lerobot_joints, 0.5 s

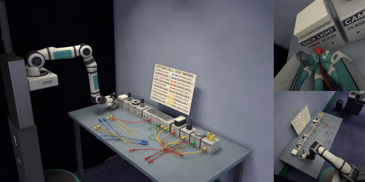R joints 11 79 97 156 59 2, 689 -32 856, 87 19 -46, -45 -10 -89, 5, tips 0 -8 145, 9 -1 145, 5 10 147, -8 9 147, -9 -1 145. Torso joints 878. Base. Camera -486 -1811 1748, 59 73 -34, 78 -63 0
{"j1.pos": 10.8, "j2.pos": 79.1, "j3.pos": 97.1, "j4.pos": 156.0, "j5.pos": 58.7, "j6.pos": 1.9, "grip.pos": 3, "thumb_x.pos": 0.0, "thumb_y.pos": -7.8, "thumb_z.pos": 145.2, "index_x.pos": 9.1, "index_y.pos": -1.3, "index_z.pos": 144.7, "middle_x.pos": 5.1, "middle_y.pos": 9.8, "middle_z.pos": 146.5, "ring_x.pos": -8.1, "ring_y.pos": 9.3, "ring_z.pos": 147.3, "little_x.pos": -9.2, "little_y.pos": -0.8, "little_z.pos": 145.4, "t1.pos": 877.8, "forward.pos": 0.0, "left.pos": 0.0, "turn_left.pos": 0.0}

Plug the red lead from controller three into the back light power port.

{"j1.pos": 10.9, "j2.pos": 79.5, "j3.pos": 97.2, "j4.pos": 156.1, "j5.pos": 59.9, "j6.pos": 1.3, "grip.pos": 0, "thumb_x.pos": 0.0, "thumb_y.pos": -0.8, "thumb_z.pos": 141.3, "index_x.pos": -2.6, "index_y.pos": 0.3, "index_z.pos": 138.2, "middle_x.pos": -2.7, "middle_y.pos": -3.8, "middle_z.pos": 137.7, "ring_x.pos": 2.5, "ring_y.pos": -3.7, "ring_z.pos": 137.9, "little_x.pos": 3.3, "little_y.pos": 1.6, "little_z.pos": 137.6, "t1.pos": 877.8, "forward.pos": 0.7, "left.pos": 0.1, "turn_left.pos": 0.0}
